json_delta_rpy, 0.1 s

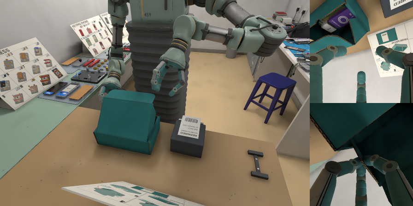R 507 -106 114, 92 23 -33, 21 42 88, 0, tips 0 -5 145, 9 5 147, -5 3 145. L 476 133 225, 62 -23 -75, 7 97 -24, 61, tips 0 39 147, 33 -19 147, -34 -19 147. Base. Camera 969 281 555, -75 -27 -61, -31 95 -4

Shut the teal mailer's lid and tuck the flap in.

{"right": {"grip": 0.27}, "left": {"position": {"x": 0.8, "y": -12.8, "z": 0.1}, "rotation": {"roll": 6.2, "pitch": 1.4, "yaw": -7.0}}}
